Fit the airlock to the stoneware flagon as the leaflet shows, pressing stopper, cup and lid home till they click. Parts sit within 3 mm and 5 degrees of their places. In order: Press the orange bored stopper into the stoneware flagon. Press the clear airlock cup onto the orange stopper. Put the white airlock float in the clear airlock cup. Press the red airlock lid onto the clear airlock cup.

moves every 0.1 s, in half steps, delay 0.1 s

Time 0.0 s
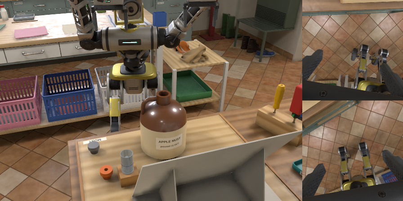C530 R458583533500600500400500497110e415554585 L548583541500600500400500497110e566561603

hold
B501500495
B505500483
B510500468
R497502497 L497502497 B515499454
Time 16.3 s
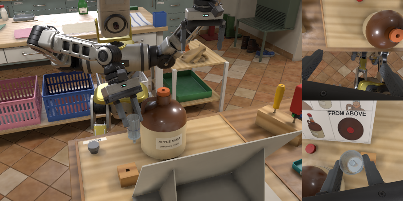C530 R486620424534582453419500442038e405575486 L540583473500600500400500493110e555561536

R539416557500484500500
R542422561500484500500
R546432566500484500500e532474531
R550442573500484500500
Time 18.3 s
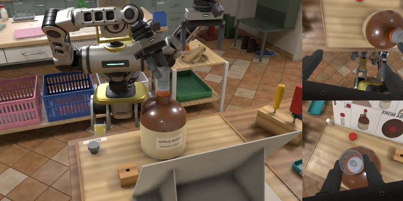C530 R509599457545580461435500424038e415565497 L540583473500600500400500493110e555561536

R503522503
R504530502e499504496
R504538502e502506496
R503544503e502508493
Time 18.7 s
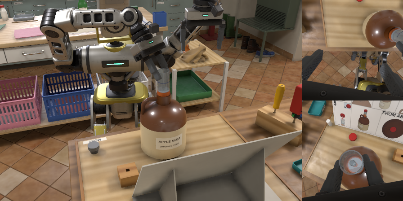C530 R508600457547579460435501424038e414565497 L540582474500600500400500493110e555561536

R503544503507498505500
hold
hold
R503528503507498505500
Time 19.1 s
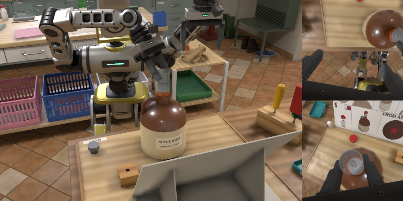C530 R509600457548578459435501424038e413565497 L540583474500600500400500493110e555561536

R504516502506498500500
R504510502
R504508502504500499514
R504508502504500499500
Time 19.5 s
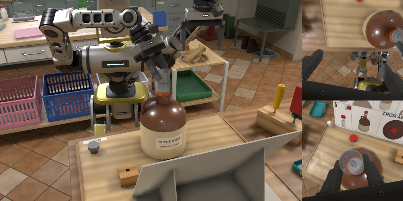C530 R509600457548578460435501424038e413565497 L540583474500600500400500493110e555561536

R503504500
hold
hold
hold
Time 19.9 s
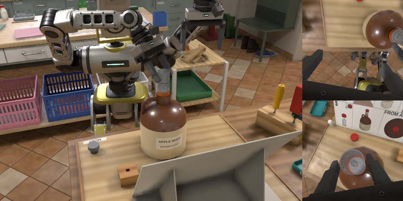C530 R509601457548578461435503424052e413566496 L540583473500600500400500493110e555561536

R490484506 L513518491497500500460
R481466514 L528536481497500500460
R472458519 L542554472494500500460
R460460518 L549566465492500499483
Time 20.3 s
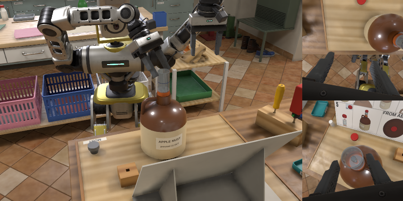C530 R506596459548578461435503424052e411564497 L544588471500600498400500493057e557563535

R440472513 L554572461487502501500
R419490504e420492508 L556574457486502499500
R404504496e406500507 L556574457485500497500
R397514494e403510504 L554574458485500497500
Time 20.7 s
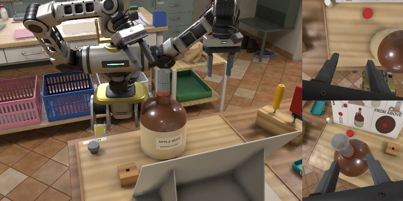C530 R491591462549578461435503424052e399562500 L556604461500599489400500494052e566570535

R397520491e403520504 L554574458483502499500
R399522490e406526507 L556574457483502499500
R399524490e410534512 L556574457483502499500
R400524489e412538515 L554574458483500499500
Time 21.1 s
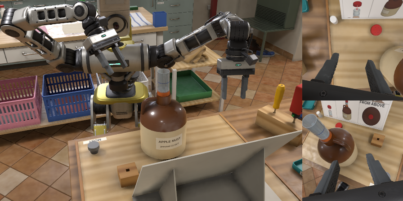C530 R469596460549578461435503424052e377566502 L568621452501597477400500495052e573579535

R402526487e419542517 L554574458483500499500
R407526488e426544519 L553574457483502499500
R424522492e442540519 L551576458486500499500
R447516493e462528514 L551576458487500498500
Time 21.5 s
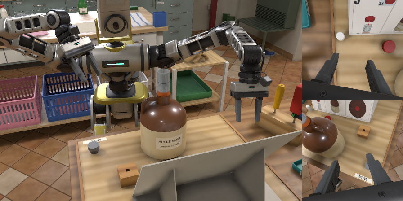C530 R447601458549578461435503424052e358575506 L579637442501594465400500496052e578588534

R472508495 L547574459487500498500
L539568463489500499500
R500500500 L525556471
L510540478
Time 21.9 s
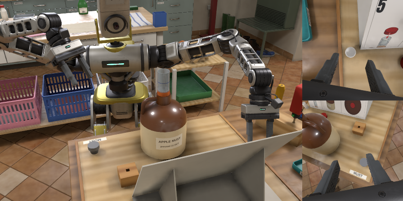C530 R442603457548578461435503424052e353579508 L589653434501591458400500497052e579595529

L501520486
hold
hold
hold
L500512494500500500495
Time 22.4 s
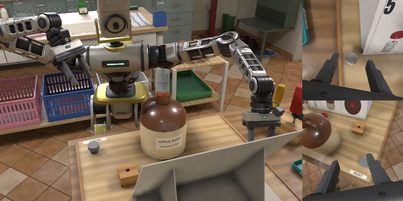C530 R442603457548579461435503424052e353579508 L589657431502591458400500497052e578597525

L502524487500502500488
L502524487
L501518492
L499510496
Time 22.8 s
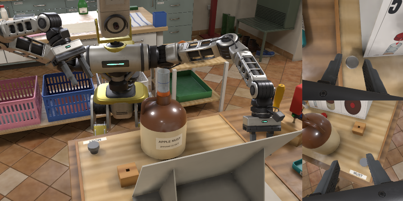C530 R442603457548579461435503424052e353579508 L589661430501591458400500497040e578598523

hold
hold
L500500500500500500480
hold
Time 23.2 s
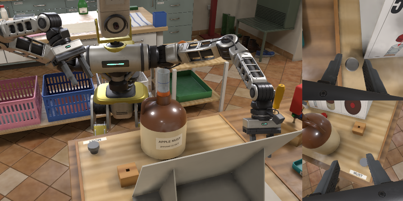C530 R442603457548578461435503424052e353579508 L589662429501591458400500497040e577599522

hold
hold
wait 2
L498476501494500500500
L495450507490500498500
